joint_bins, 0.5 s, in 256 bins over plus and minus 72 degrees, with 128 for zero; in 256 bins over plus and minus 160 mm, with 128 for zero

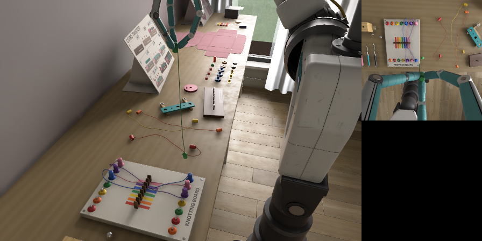R joints 140 36 -102 109 -49 94 6, 340 -61 421, 0 0 -100, -42 -91 0, 8, tips 0 -11 198, 9 5 199, -9 5 199. Torso joints 340. Base. Camera 114 502 645, 28 -76 -59, -93 -36 1

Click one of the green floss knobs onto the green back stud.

119 108 123 94 123 130 113 10 128 128 128 128 128 128 128 128 128 128 128 128 128
